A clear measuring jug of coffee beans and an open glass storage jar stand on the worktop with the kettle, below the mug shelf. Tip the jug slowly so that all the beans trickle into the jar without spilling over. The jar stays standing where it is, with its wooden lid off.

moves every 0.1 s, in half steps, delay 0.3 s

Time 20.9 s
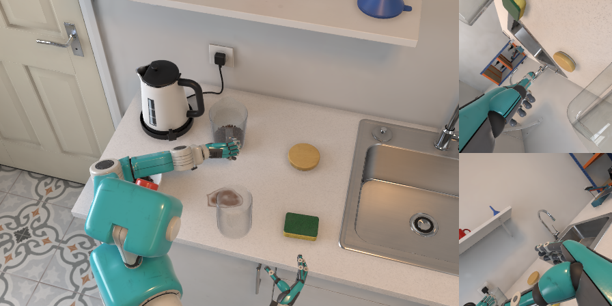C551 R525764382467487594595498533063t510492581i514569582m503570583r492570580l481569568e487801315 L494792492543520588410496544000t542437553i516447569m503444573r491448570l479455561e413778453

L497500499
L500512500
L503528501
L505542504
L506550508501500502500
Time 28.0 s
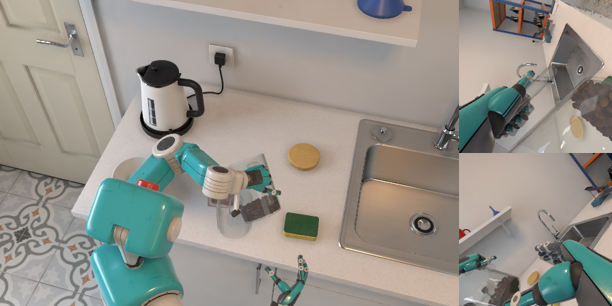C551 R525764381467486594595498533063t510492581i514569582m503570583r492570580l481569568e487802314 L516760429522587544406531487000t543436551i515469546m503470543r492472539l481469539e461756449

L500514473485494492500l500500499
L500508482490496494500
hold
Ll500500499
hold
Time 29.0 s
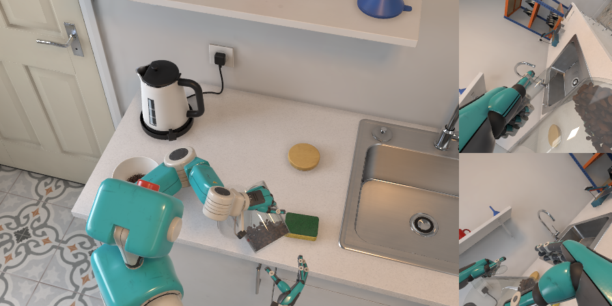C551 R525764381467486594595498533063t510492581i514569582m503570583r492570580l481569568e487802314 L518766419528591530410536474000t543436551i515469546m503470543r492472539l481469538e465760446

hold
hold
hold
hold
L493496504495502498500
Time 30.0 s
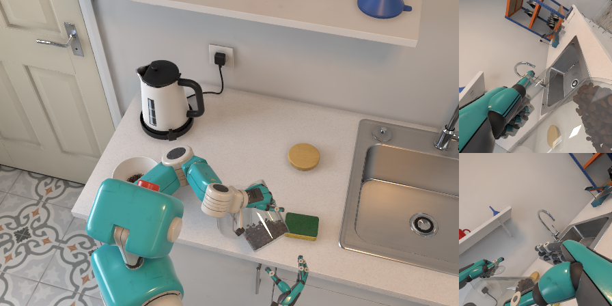C551 R525764381467486594595498533063t510492581i514569582m503570583r492570580l481569568e487802314 L517765421531592525411537474000t543436551i515469546m503470543r492472539l481470538e462762449

L486494516482502491500l500500499
L485496515484502490500
L485496515485500492500
L488494515487500493500
L489494514487500493500
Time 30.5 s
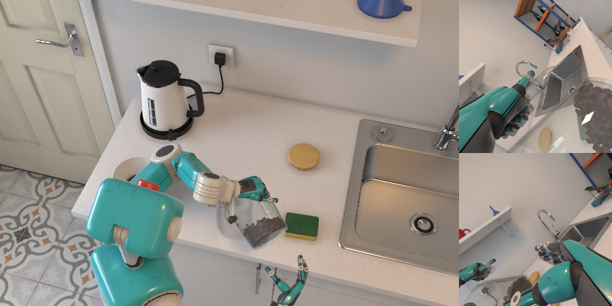C551 R525764381467486594595498533063t510492581i514569582m503570583r492570580l481569568e487802314 L514764425539592510414540469000t543436551i515469546m503470543r492472539l481470538e454765453

L489496513487500493500
L490496512490500494500
L492496511491500496500
L491498509491500496500
L491498509493500495500
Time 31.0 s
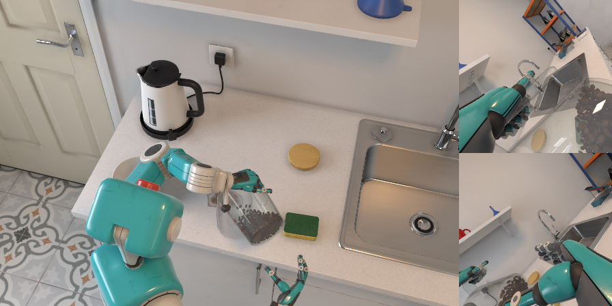C551 R525764382467486594595498533063t510492581i514569582m503570583r492570580l481569568e487802314 L512764429545589499416542464000t543436552i515469546m503470543r492472539l481470538e448767455

L492496506494500497500
L492496506494500497500
L494496505494500497500
L494496505494500497500m500499496
L494496505494500497500e485496506
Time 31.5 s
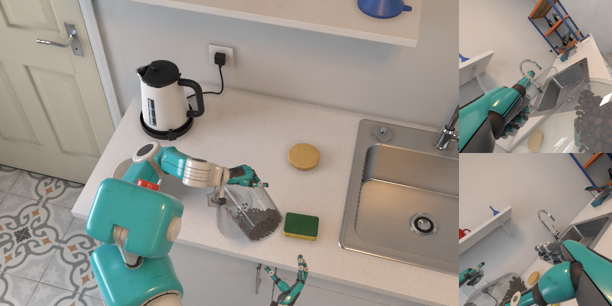C551 R525764382467486594595498533063t510492581i514569582m503570583r492570580l481569568e487802314 L510763431548587493418542462000t543436552i515469546m503470543r492472539l481470538e443768457

L494496505
L494496505496500497500
L495496503495500498500
L495496503495500498500
L494496505495500498500l500500499
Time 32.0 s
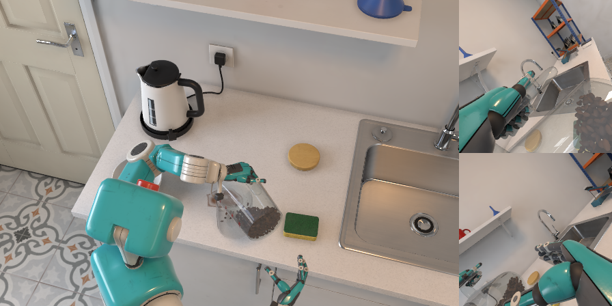C551 R525764382467486594595498533063t510492581i514569582m503570583r492570580l481569568e487802314 L509763433551586490419543460000t543436552i515469546m503470543r492472539l481470538e440768457

L494498505495500496500
L495498503495500496500
L495498503495500498500
L495496503495500498500
L494496505496500497500
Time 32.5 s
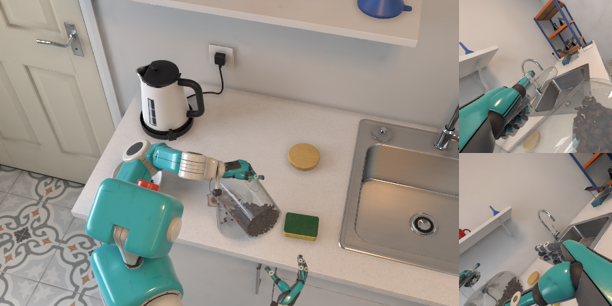C551 R525764382467486594595498533063t510492581i514569582m503570583r492570580l481569568e487802314 L509763434553584486420543458000t543436552i515469546m503470542r492472539l481470537e437768458

L494498505496500497500
L493498504495500498500
L495496503495500498500
L496496505496500497500
L496496505496500497500
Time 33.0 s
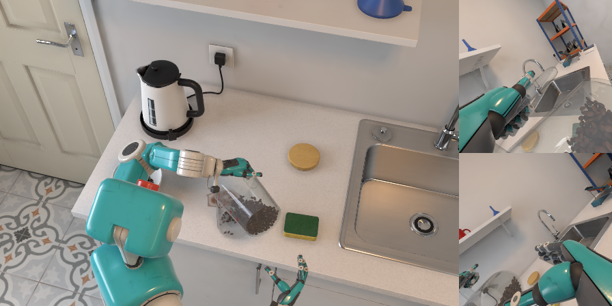C551 R525764382467486594595498533063t510492581i514569582m503570583r492570580l481569568e487802314 L508762436554582482421543456000t543436552i515469546m503470542r492472539l481470537e434768458

L493496504494500497500
L493496504
L493498504496500497500
L496498505496500497500
L496496505495500498500
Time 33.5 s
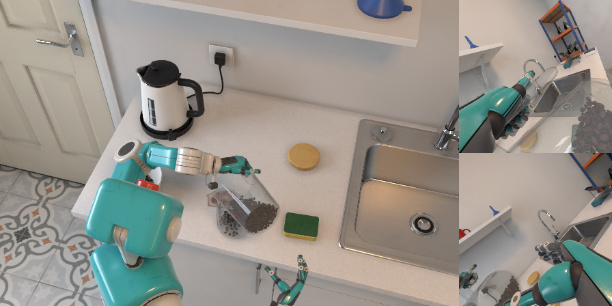C551 R525764382467486594595498533063t510492581i514569582m503570583r492570580l481569568e487802314 L507762437556580479422543455000t543436552i515469546m503470542r492472539l481470537e431768458

L495496503495500498500
L495498503495500496500
L495498503495500496500
L493496504495500498500
L493496504495500498500
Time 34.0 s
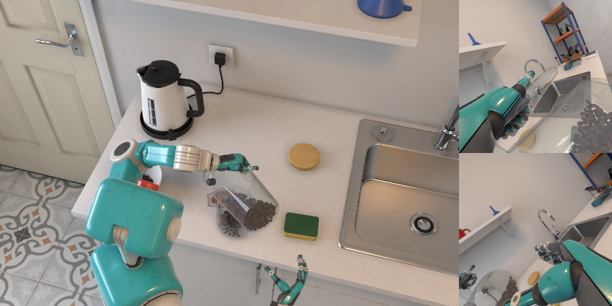C551 R525764382467486594595498533063t510492581i514569582m503570583r492570580l481569568e487802314 L506762438558578476423542453000t543436552i515469546m503470542r492472539l481470537e429768458

L496498505496500497500
L496498505496500497500
L495498503495500498500
L493498504495500498500
L494496505496500497500
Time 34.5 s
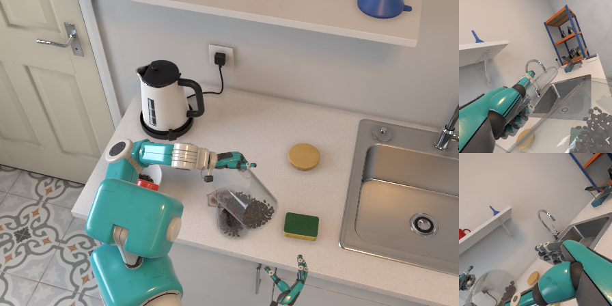C551 R525764382467486594595498533063t510492581i514569582m503570583r492570580l481569568e487802314 L506761440560576473424543451000t543436552i515469546m503470542r492472539l481470537e426768458

L496496505496500497500
L495498503496500497500
L495498503495500498500
L495498503494500497500
L494498505
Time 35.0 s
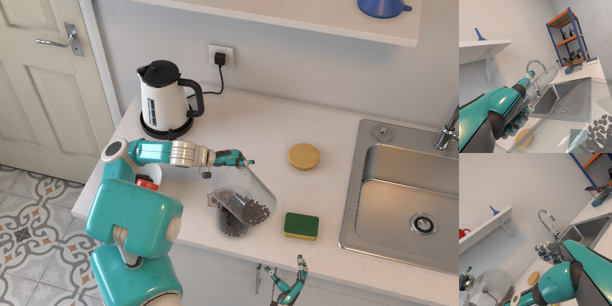C551 R525764382467486594595498533063t510492581i514569582m503570583r492570580l481569568e487802314 L505761441561573470425542450000t543436552i515469546m503470542r492472539l481470537e423767458

L493498504496500497500
L495498503496500497500
L495498503495500496500
L494498505494500497500
L494500505495500498500
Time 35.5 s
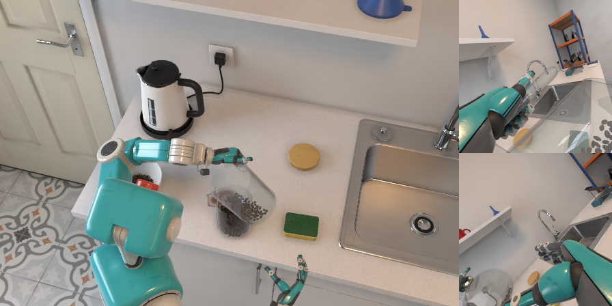C551 R525764382467487594595498533063t510492581i514569582m503570583r492570580l481569568e487802314 L504761443563571467426542448000t543436552i515469546m503470542r492472539l481470537e421766458

L494500505495500498500
L494498505494500497500
L494498505494500497500
L492498506494500497500
L492500506494500497500
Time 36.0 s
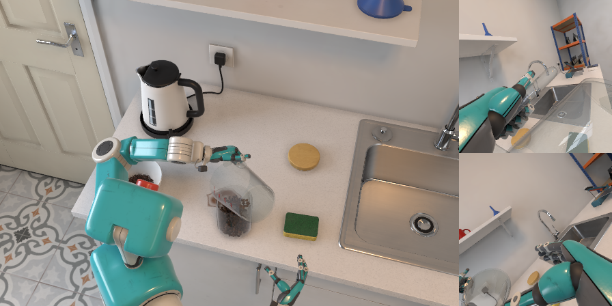C551 R525764382467487594595498533063t510492581i514569582m503570583r492570580l481569568e487802314 L503761445564567464427541446000t543436552i515469546m503470542r492472539l481470537e418765458

L492500506494498497500
L494500505494500497500
L494500505494500497500
L495500503495500496500
L494498501496500497500
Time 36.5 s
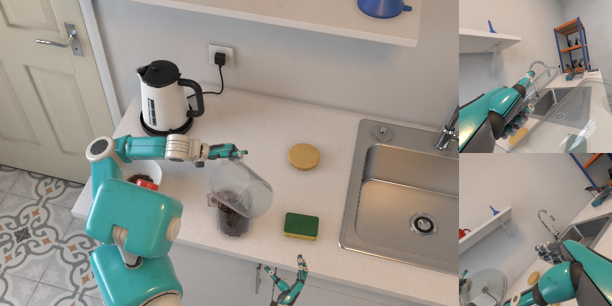C551 R525764382467487594595498533063t510492581i514569582m503570583r492570580l481569568e487802314 L502761447567563460428540443000t543436552i515469546m503470542r492472539l481470537e414763457

L496498500
Ll500500499
hold
hold
hold
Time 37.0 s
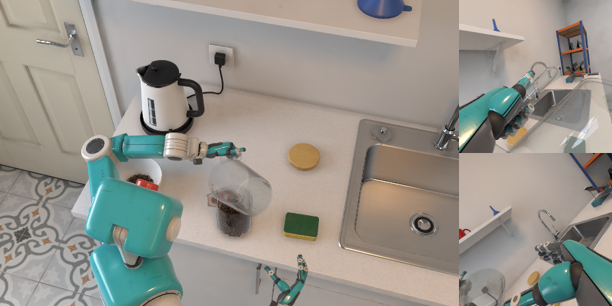C551 R525764382467487594595498533063t510492581i514569582m503570583r492570580l481569568e487802315 L501761448568560458429540442000t543436552i515469546m503470542r492472539l481470537e413762457

hold
L497500495
hold
L497498495
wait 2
L504494487506500503500
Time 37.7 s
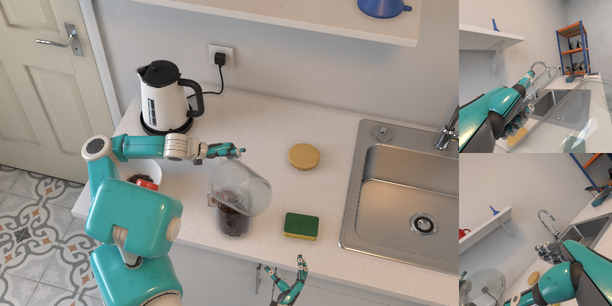C551 R525764382467487594595498533063t510492581i514569582m503570583r492570580l481569568e487802315 L501761448568560458429540442000t543436552i515469546m503470542r492472539l481470537e413762457

L510490477515500508500
L517488467523500513500
L519486459528500515500
L522488455532500517500
L523494452534500518500
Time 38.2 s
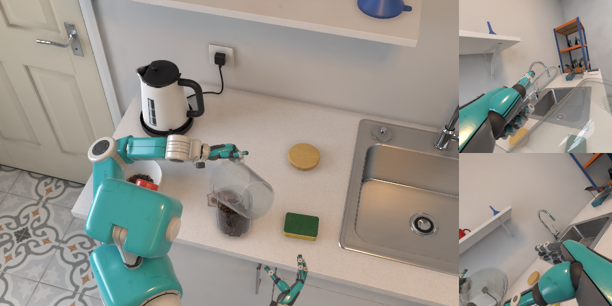C551 R525764382467487594595498533063t510492581i514569582m503570583r492570580l481569568e487802315 L503760444564568464427541446000t543436552i515469546m503470542r492472539l481470537e420766458

L523500452534500518500
L522504455534500518500
L520508456532498519500
L520512456532498519500
L520514456532500519500
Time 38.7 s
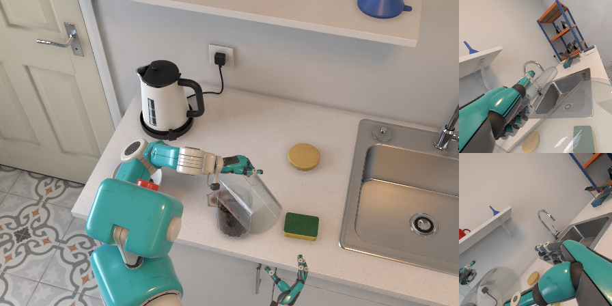C551 R525764382467486594595498533063t510492581i514569582m503570583r492570580l481569568e487802314 L510760433551585488419543459000t543436552i515469546m503470542r492472539l481470537e441767457

L519516459532502519500
L517514464534502518500
L516510474534502518500
L508496498532504517500
L501482524532506517500m500499496
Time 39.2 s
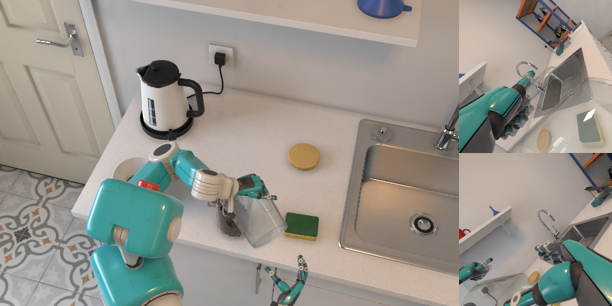C551 R525764381467486594595498533063t510492581i514569582m503570583r492570580l481569568e487802314 L515764423536592516412539472000t543436552i515469546m503470542r492472539l481470537e458763451

L493474547533508517500
L487470558533510517500
L487468565532510515500
L486470568534512514500
L484474569534512514500
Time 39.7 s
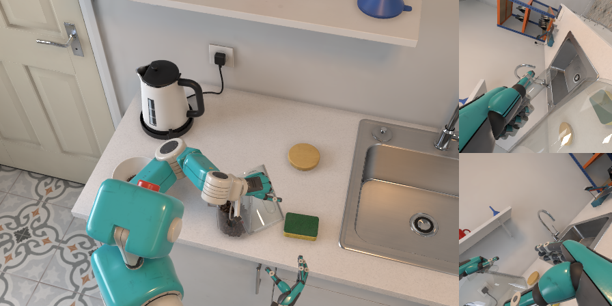C551 R525764381467486594595498533063t510492581i514569582m503570583r492570580l481569568e487802314 L516760431523588542405530489000t543436552i515469546m503470542r492472539l481470537e459756451

L483480572534512514500
L482486574536512513500e456494519
L481494577535512511500i500500496e450496517
L479502581535512511500
L476510584535512511500
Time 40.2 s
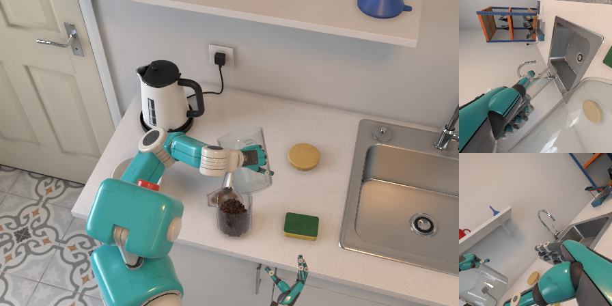C551 R525764381467486594595497533063t510492581i514569582m503570583r492570580l481569568e487801314 L512754450518573566402518507000t543436551i515469546m503470542r492472539l481470537e448753456

L475522587534512509500
L474534590533512508500
L474542585531512507500
L478548579527512504500
L480552571522512504500
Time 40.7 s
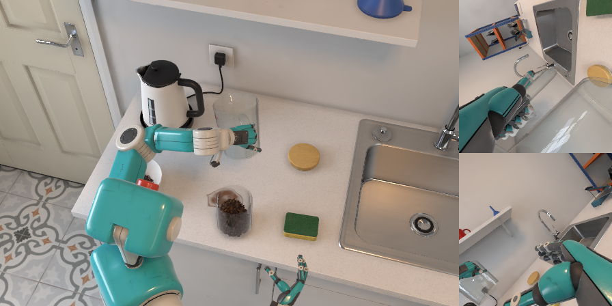C551 R525764382467487594595498533063t510492581i514569582m503570583r492570580l481569568e487802314 L506758474521552583403505522000t543436551i515469546m503470542r492472539l481470537e432756459

L482554566520510503500
L484554560517508502500
L485554553514508502500
L485556546512508501500
L487556540509506500500
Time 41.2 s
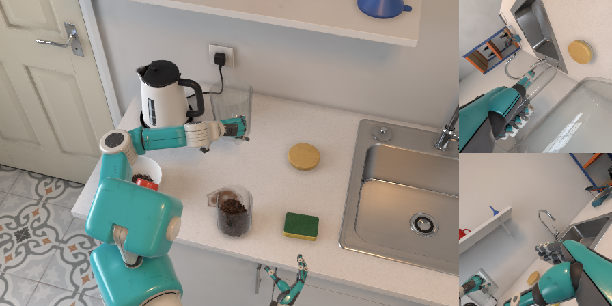C551 R525764382467487594595498533063t510492581i514569582m503570583r492570580l481569568e487802314 L502772494528535589405496531000t543436551i515469546m503470542r492472539l481470537e423760459

L491556534506506499500
L493556526504504500500
L494554519503502501500
L495550512503502501500
L495548507
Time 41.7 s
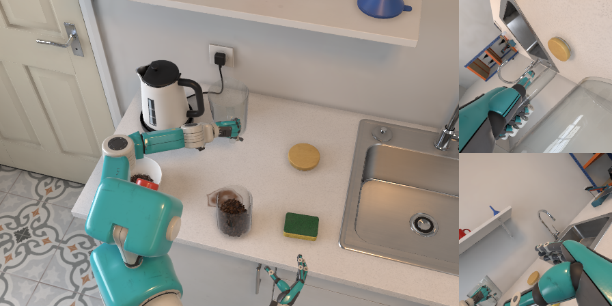C551 R525764382467487594595498533063t510492581i514569582m503570583r492570580l481569568e487802314 L499788506533529590407493536000t543436551i515469546m503470542r492472539l481470537e424765459

L496546505502502499500
L496544502
L498540496
L497534495
L497530495
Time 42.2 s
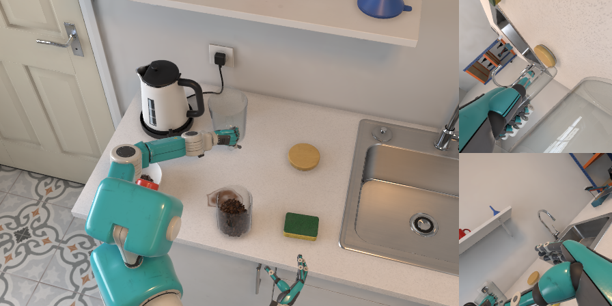C551 R525764382467487594595498533063t510492581i514569582m503570583r492570580l481569568e487802314 L498801509534528590408493538000t543436551i515469546m503470542r492472539l481470537e427774457

L498526496
L498522496
L500518496
L499514494
L497508495
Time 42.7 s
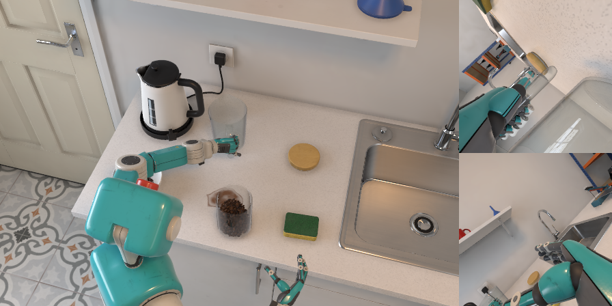C551 R525764382467487594595498533063t510492581i514569582m503570583r492570580l481569568e487802314 L498809509534528590408493538000t543436551i515469546m503470542r492472539l481470537e429780454

Lr500499497l500500499
hold
hold
Li500500498m500500499r500499500l500500501
Li500496510m500497513r500498514l500499510
